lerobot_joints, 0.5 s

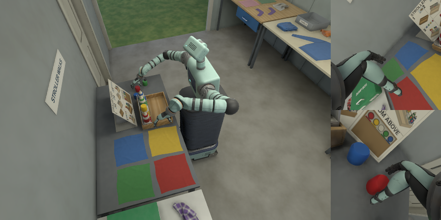R joints 35 67 -41 90 66 -54 47, 541 -390 50, -1 0 -100, 100 2 -1, 81, tips 13 -8 104, 18 86 105, 4 86 105. L joints 30 125 -10 117 127 -66 48, 414 378 397, 0 0 -100, -100 0 0, 81, tips 13 10 103, 18 -89 104, 3 -90 105. Torso joints 272. Base. Camera 499 1064 1356, -10 -63 -77, -97 23 -7
{"right_j1.pos": 34.6, "right_j2.pos": 67.0, "right_j3.pos": -40.5, "right_j4.pos": 89.8, "right_j5.pos": 66.4, "right_j6.pos": -54.2, "right_j7.pos": 47.0, "right_grip.pos": 100, "right_thumb_x.pos": 12.9, "right_thumb_y.pos": -7.8, "right_thumb_z.pos": 104.1, "right_index_x.pos": 17.7, "right_index_y.pos": 86.1, "right_index_z.pos": 105.2, "right_middle_x.pos": 3.7, "right_middle_y.pos": 85.8, "right_middle_z.pos": 105.2, "left_j1.pos": 30.1, "left_j2.pos": 124.8, "left_j3.pos": -10.4, "left_j4.pos": 116.6, "left_j5.pos": 127.4, "left_j6.pos": -65.8, "left_j7.pos": 48.1, "left_grip.pos": 100, "left_thumb_x.pos": 12.7, "left_thumb_y.pos": 10.4, "left_thumb_z.pos": 103.3, "left_index_x.pos": 17.8, "left_index_y.pos": -89.1, "left_index_z.pos": 104.3, "left_middle_x.pos": 3.4, "left_middle_y.pos": -89.5, "left_middle_z.pos": 105.2, "t1.pos": 272.4, "forward.pos": 0.0, "left.pos": 0.0, "turn_left.pos": 0.0}

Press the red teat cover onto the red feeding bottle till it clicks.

{"right_j1.pos": 33.9, "right_j2.pos": 65.7, "right_j3.pos": -40.8, "right_j4.pos": 89.0, "right_j5.pos": 63.8, "right_j6.pos": -53.0, "right_j7.pos": 47.3, "right_grip.pos": 92, "right_thumb_x.pos": 12.9, "right_thumb_y.pos": -2.3, "right_thumb_z.pos": 104.1, "right_index_x.pos": 17.7, "right_index_y.pos": 83.1, "right_index_z.pos": 105.2, "right_middle_x.pos": 3.7, "right_middle_y.pos": 81.8, "right_middle_z.pos": 105.2, "left_j1.pos": 30.1, "left_j2.pos": 124.8, "left_j3.pos": -10.4, "left_j4.pos": 116.5, "left_j5.pos": 127.4, "left_j6.pos": -65.8, "left_j7.pos": 48.1, "left_grip.pos": 100, "left_thumb_x.pos": 12.7, "left_thumb_y.pos": 10.4, "left_thumb_z.pos": 103.3, "left_index_x.pos": 17.8, "left_index_y.pos": -89.1, "left_index_z.pos": 104.3, "left_middle_x.pos": 3.4, "left_middle_y.pos": -89.5, "left_middle_z.pos": 105.2, "t1.pos": 272.4, "forward.pos": 0.0, "left.pos": 0.0, "turn_left.pos": 0.0}
